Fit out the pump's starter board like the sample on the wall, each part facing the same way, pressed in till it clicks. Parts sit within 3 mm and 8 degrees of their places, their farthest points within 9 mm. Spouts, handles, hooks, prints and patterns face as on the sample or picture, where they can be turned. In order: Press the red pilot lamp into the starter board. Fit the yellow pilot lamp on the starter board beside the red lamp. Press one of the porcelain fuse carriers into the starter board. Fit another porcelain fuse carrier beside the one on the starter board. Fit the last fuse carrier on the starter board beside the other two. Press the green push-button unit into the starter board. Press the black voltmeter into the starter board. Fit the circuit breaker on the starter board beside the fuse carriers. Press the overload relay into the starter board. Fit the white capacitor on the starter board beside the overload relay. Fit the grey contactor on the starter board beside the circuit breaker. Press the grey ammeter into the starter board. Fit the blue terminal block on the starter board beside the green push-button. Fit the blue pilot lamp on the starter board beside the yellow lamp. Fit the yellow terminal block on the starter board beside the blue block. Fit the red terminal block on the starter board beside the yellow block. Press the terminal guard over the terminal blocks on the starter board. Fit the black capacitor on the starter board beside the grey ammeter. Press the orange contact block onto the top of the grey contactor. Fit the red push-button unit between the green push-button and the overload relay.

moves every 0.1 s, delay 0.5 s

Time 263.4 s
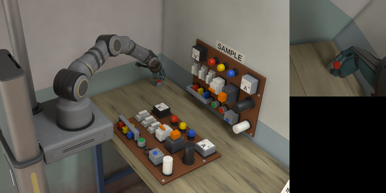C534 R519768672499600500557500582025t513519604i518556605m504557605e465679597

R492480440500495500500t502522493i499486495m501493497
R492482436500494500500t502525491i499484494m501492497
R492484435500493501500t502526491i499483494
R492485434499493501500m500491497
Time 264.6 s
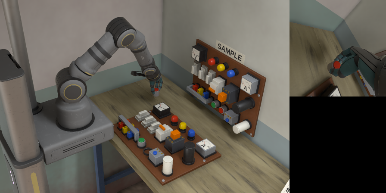C534 R514752623500600500545500589024t513520604i517556605m503557605e481646552

R493495433500495500500
R492497433500495501500
R493499433499494501500
R493500433499494501500e464504458
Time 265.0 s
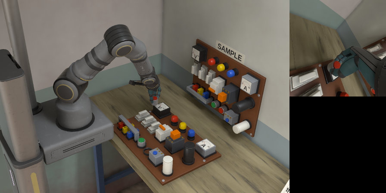C534 R511750603500600500539500592024t513520604i517556605m503557605e480644535

R493502433500494500500e464505463
R493505434500495500500e465508467
R493509436500495501500
R494514440499495501500
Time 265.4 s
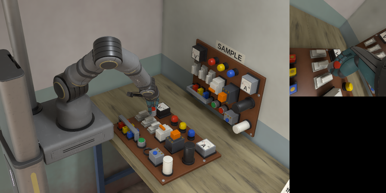C534 R509748577500600500532500595024t513520604i517556605m503557605e469644509

R495520450499496501500
R497525464500497500500
R498525478
R499521489
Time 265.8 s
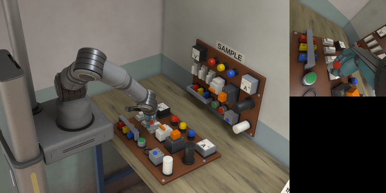C534 R506750554500600501525499597024t513520604i517556605m503557605e457647497

R500514496
hold
hold
hold
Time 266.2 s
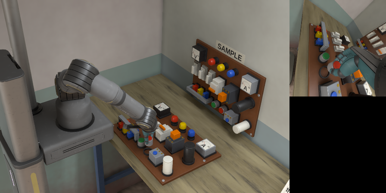C534 R505757540500600501521499598024t513520604i517556605m503557605e454654490

hold
hold
R501500501
R500500502
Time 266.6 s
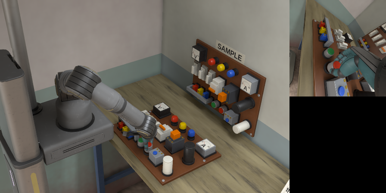C534 R504761539500600501521499598024t513520604i517556605m503557605e455656488

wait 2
R501500501
hold
Rt501526491
hold
R500500500501500501500
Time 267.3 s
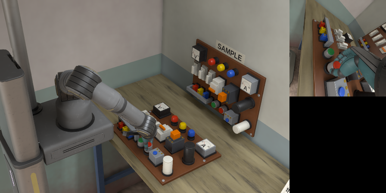C534 R504761539500600501521500598024t513520604i517556605m503557605e455656489

R499502500503500502500
R499504500503500503500
R500505500
R501506500
R501506500
R500506500
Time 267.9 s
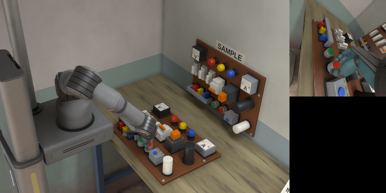C534 R504761539500600501521499598024t512520604i517556605m503557605e456656489

R500506501
R500506501
R501506500
R501508500
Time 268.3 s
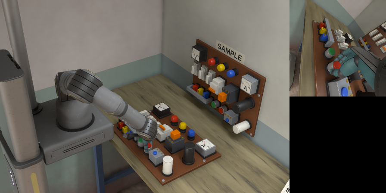C534 R504763539497600504521497598024t512520604i517556605m503557605e456659487

R501509500
R500511500
R500512500
R501514500
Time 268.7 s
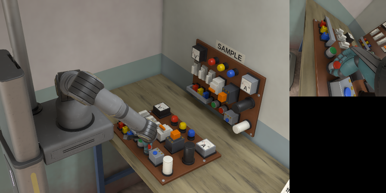C534 R504765539497600503521497598024t512520604i517556605m503557605e457660487

R501516499
R501500500
hold
hold
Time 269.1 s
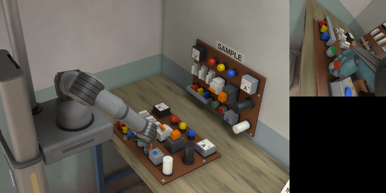C534 R504765539497600503521497598024t512520604i517556605m503557605e458661487

hold
hold
hold
R500500499t502515496i500490497m501495498
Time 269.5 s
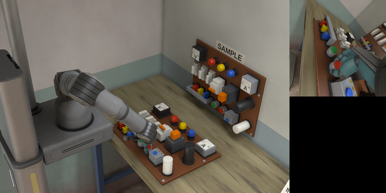C534 R504766539497600503521497598024t512520604i517556605m503557604e458661487

R500498499t500501500i500499500m500499500
R500491499t500499500i500501500m500501500
R500482500t500498500i500501500m500501500
R501468500t500498500i500501500m500501500
R501456500t500497500i500502500m500502500
R500449500t500493500i500508500m500508500
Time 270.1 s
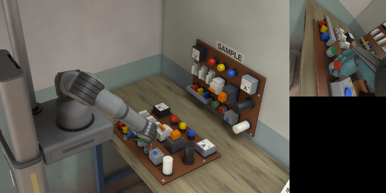C534 R504765539497600503521497598025t512519604i517556605m503558605e457660487

R500447500t501492500i500511500m501510500
R500452501
R500460501
R500471501
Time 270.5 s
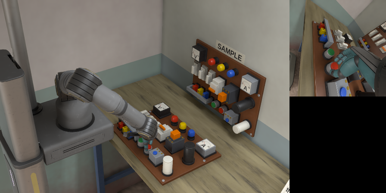C534 R504758539497600503521497598029t512517604i517558605m503559605e453654489

R500481501
R501490500t500500501
hold
R501499500
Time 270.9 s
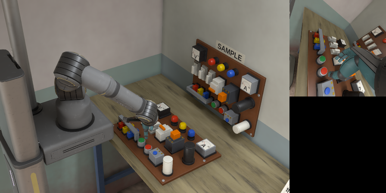C534 R504741539497600503521498598046t512510604i518569605m503569605e444644495

hold
hold
hold
hold
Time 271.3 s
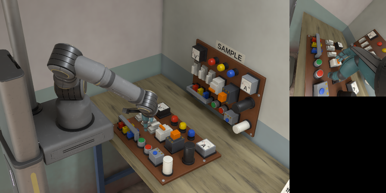C534 R504734539497600503521497598048t513509604i518569605m504570605e442642497

hold
hold
hold
hold
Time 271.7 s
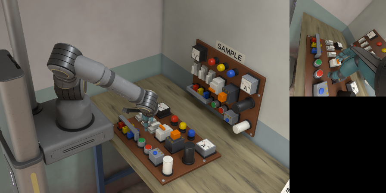C534 R504734539497600503521497598048t513509605i518569605m504570605e442642497

hold
hold
hold
hold
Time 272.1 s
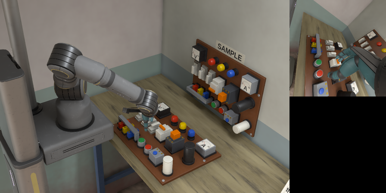C534 R504734539497600503521497598048t513509605i518569605m504570605e442642497

done
